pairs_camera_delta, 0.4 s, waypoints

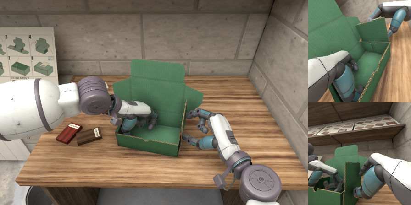R 116 77 640, -59 -1 80, 19 -97 12, 30, tips 21 22 154, 22 91 155, 9 54 93. L -42 115 716, 11 80 59, -74 46 -49, 34, tips 22 -20 137, 23 -96 140, 8 -54 93. Base. Camera 1379, -1 -76 -65

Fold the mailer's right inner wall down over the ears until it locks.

R: position x=-12 y=-3 z=+2 rotation rx=+1.2 ry=-0.1 rz=-16.4 grip=-3 thumb thumb_x=+1 thumb_y=+3 thumb_z=-1 middle middle_x=+0 middle_y=+0 middle_z=+0 | L: position x=-2 y=+15 z=+11 rotation rx=-1.5 ry=-1.4 rz=+1.7 grip=+5 thumb thumb_x=+1 thumb_y=+0 thumb_z=+2 index index_x=-2 index_y=-10 index_z=+5 middle middle_x=+0 middle_y=+0 middle_z=+1 | base forward=+0 left=+0 turn_left=+0.0
